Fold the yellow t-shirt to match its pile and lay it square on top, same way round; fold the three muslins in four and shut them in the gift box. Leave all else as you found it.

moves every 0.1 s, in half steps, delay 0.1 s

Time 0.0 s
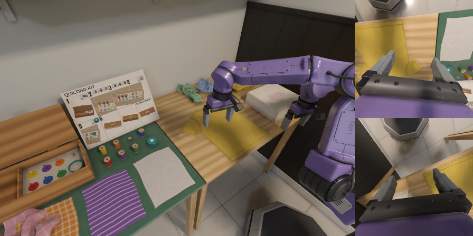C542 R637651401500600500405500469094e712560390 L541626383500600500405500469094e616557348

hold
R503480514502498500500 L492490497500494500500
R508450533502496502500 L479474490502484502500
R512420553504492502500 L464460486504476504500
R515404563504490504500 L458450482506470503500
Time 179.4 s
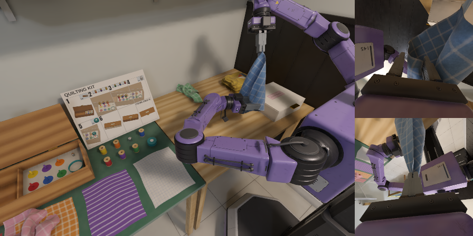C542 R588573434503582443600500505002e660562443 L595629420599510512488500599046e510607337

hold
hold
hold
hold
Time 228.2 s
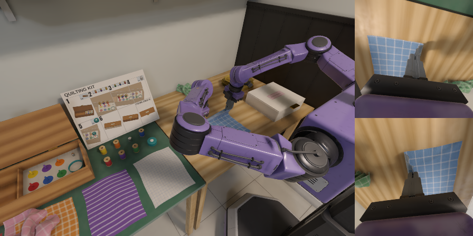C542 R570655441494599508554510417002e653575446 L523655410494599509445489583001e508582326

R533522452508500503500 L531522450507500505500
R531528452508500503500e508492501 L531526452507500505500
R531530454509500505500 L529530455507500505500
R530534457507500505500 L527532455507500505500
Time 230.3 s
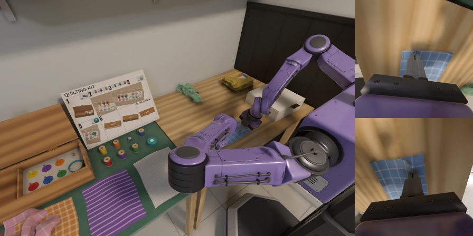C542 R586676417486597521553526419002e651574445 L539676387486597521447474581001e507592307

R509500489 L508500485
hold
hold
hold
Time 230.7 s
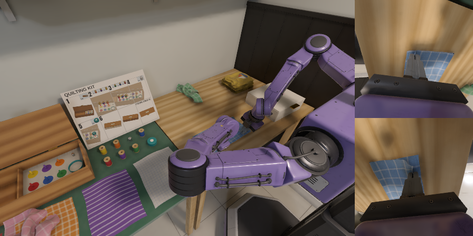C542 R588676415485597521553526419002e650574444 L541676384486597521447474581001e507593306

hold
R502498498500500498534 L500498500500500500534
R502496498498500498500 L500496498498500498500
R502492496496500496500 L502492498496500496500
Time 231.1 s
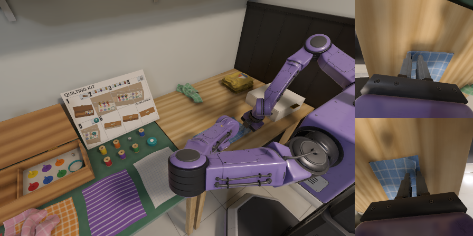C542 R588676415486597521553525419032e650574444 L540676384486597521447475581031e507593306

R502490496496500496500 L504490496494500497500
R503480494493500495500 L505480493493500495500
R505468491491500495500 L507468491491500495500
R505450491489500493500e527482505 L507450491489500493500
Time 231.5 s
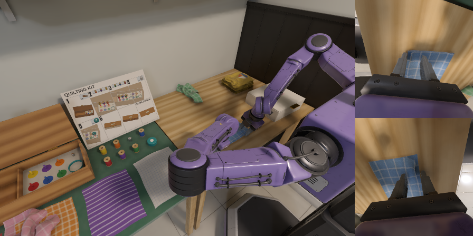C542 R588674414488598518553522418036e651573444 L541674383488598518447478582035e507592305

R505434491487500491500e533478507 L505434491485500492500
R504420496483500488500e537478506 L504420498483500490500e502476500
R500416500481500488500e535478504 L500416502481500488500
R498436502 L498436504
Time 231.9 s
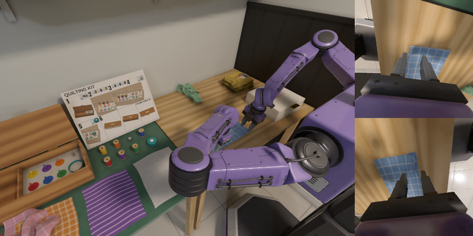C542 R589664413493599511554513417036e655570445 L542663382493599511446487583035e507589304

R498462502491500495500 L498462502491500493500
hold
L500496500
hold
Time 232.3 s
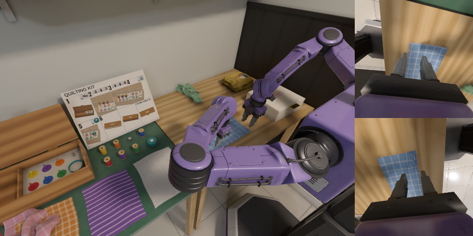C542 R589657414496600506555507417036e659568445 L541657383496600506445493583035e508586305

hold
R525486509498502498494 L493502507500486500492
R552470521498504498500 L485502514500470498500
R575458528496506498500e590480515 L480502520500456496500
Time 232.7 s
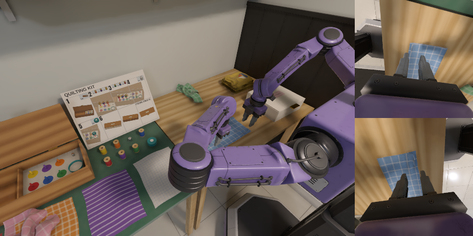C542 R590656414496600506554507416030e659567446 L541657383496600506443493582027e508586305

R584454531496506498500e602482513 L480500522500450496500
R586454531e606488509 L480500522498450496500
R584454533498506496500e605490503 L480502520498450496500
R582456531498506496500 L482504520499450494500
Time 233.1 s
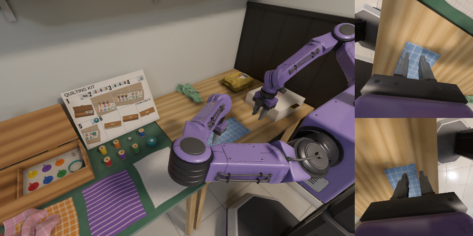C542 R603649419497600504552505415030e674564448 L538657386497600504424495564027e507585308

R580458532496506496500 L482504520499448494500
R580462532496504496500 L484504518499448494500
R578464532496506496500 L486504516500448496500
R576466532496506496500 L486506516500450496500
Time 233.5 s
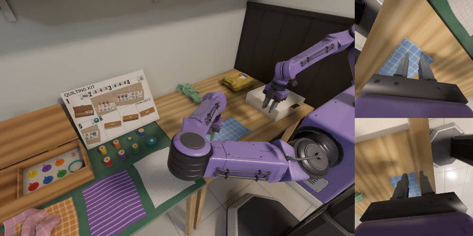C542 R615643424498600502549503413030e691564447 L535658389500600503409498541027e507584311

R574468532498508496500e593520482 L488506515500450496500
R572470533498510496500 L487508513500450496500
R570474533500512498500 L489510511500450496500e499502510
R570474533500514498500 L491512511500450496500
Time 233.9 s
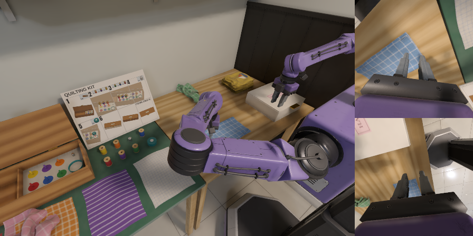C542 R626638429499600500545500411030e706566444 L533659392501600503401501514027e508582313

R568474535500514498500 L491512509499450494500
R566476535500516498500 L493514509499448494500
R566478535500516498500 L493514507499448494500
R564480535500516498500 L497516506500450496500
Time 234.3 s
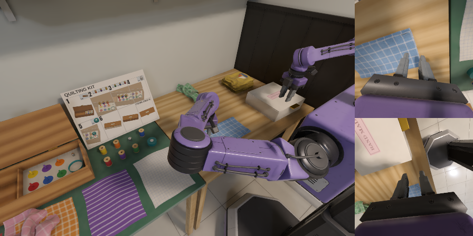C542 R637634434499600500538500408030e719571440 L532661393503600503401504486027e507582314

R564480533500516498500 L496516504500450496500
R506500501500500500500 L506494499500510502500
hold
hold
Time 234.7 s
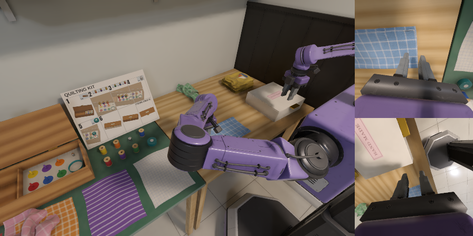C542 R639633435500600500537500407030e723573438 L531663394504600503404505471027e508582315

R502498500
hold
hold
R502500500e499476490
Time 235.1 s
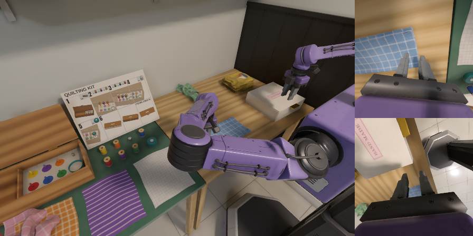C542 R639633435500600500537500407030e723573438 L531662393503600503402504480027e508581315

Re496454480
Re493432469
Re490424463 L500500500
Re485416455
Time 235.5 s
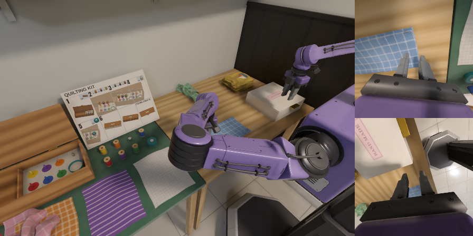C542 R639633435500600500537500407030e723568436 L532662393503600503402504480027e508581315

Re476410448
Re472412445
Re475428450
hold
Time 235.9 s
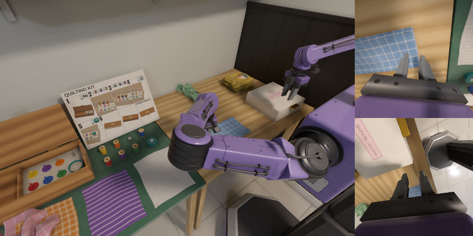C542 R639633435500600500537500407030e719554429 L532662393503600503402504480027e508581315

hold
hold
hold
hold
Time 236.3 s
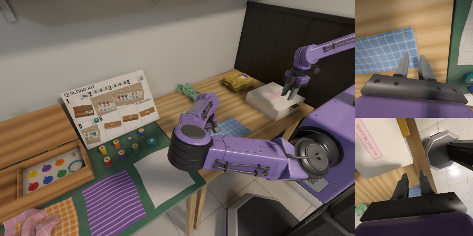C542 R639633435500600500537500407030e717549425 L532662393503600503402504480027e508581315

hold
L498502500500488498500
L496506502500476496500e498508498
L496512504500464496500
L496518504500460496500
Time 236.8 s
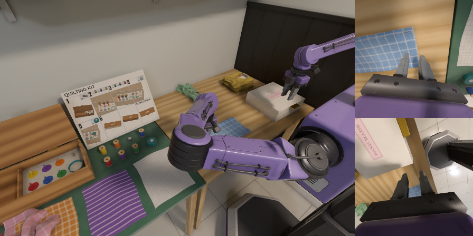C542 R639633435500600500537500407030e717549425 L531662394504600503403505476027e508581315

L496524504500460496500
L498534502500460496500
L500554502500466496500
L500570500500474498500
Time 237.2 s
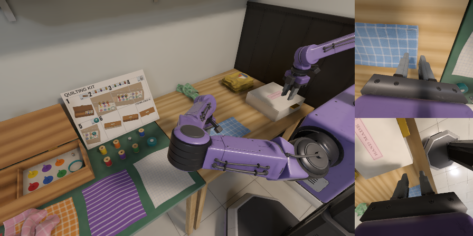C542 R639633435500600500537500407030e717549425 L531666394506600504412507453027e507583316

L500560500
hold
L500514500500498500500
hold
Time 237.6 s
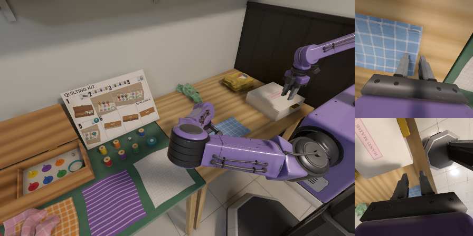C542 R639633435500600500537500407030e717549425 L531675394506600504416507446027e507584319

hold
hold
L500508500
L500514500
L502518500
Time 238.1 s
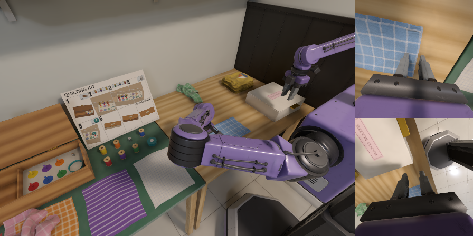C542 R639633435500600500537500407030e717549425 L531675394506600504417507445027e507585319

L502518500
hold
L500508500
Le498510496
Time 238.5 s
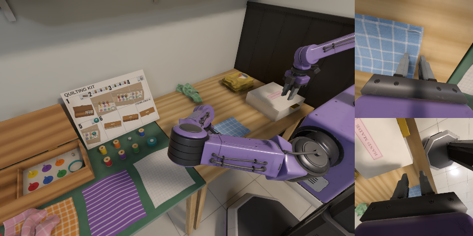C542 R639633435500600500537500407030e717549425 L531678394506600504416507445027e507585320

hold
hold
hold
hold
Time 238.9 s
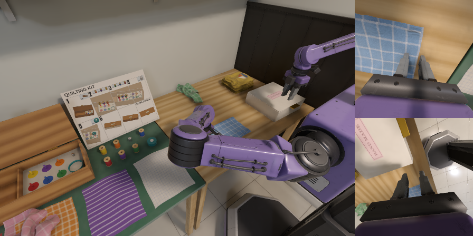C542 R639633435500600500537500407030e717549425 L531678394506600504416507445027e507586320

L502504502500500498494
L504504504
L509504505500500498494
L511504507
